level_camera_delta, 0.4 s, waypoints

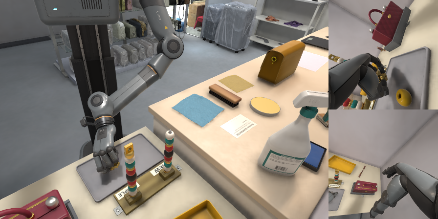R -323 55 360, 0 100 0, 24 0 -97, 96, tips 17 -13 122, 29 106 123, 6 107 125, -18 107 121. L -146 570 416, 39 87 -31, 3 33 94, 8, tips 17 -29 108, 25 -61 109, 6 -45 63, -14 -43 56. Base. Camera 606, 3 61 79, 100 -4 0

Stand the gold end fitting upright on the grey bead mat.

R500500500 L505502496499521472492t501493498i499507496m500500500r500500500 B500500500
